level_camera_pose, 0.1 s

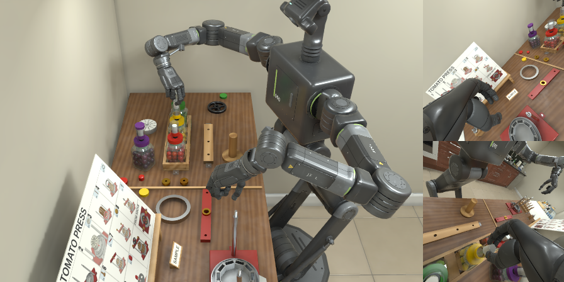R -138 962 1446, -2 100 -1, 61 0 -80, 13, tips 15 32 125, 24 59 125, 7 61 125, -10 42 58, -21 41 53. L 44 857 827, 0 100 0, 97 0 -24, 26, tips 14 -26 124, 24 -67 125, 6 -67 125, -10 -40 66, -22 -39 60. Base. Camera 1191, 0 63 78, 100 0 0
R465741612498600499561500420013t500500500i500500500m500500500r500500500l500500500 L511714457500600500597500476026t500500500i500500500m500500500r500500500l500500500 B500500500

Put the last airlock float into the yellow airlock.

R465742612498600499561500420000t500505499i500499500m500496498r500500501l500500501
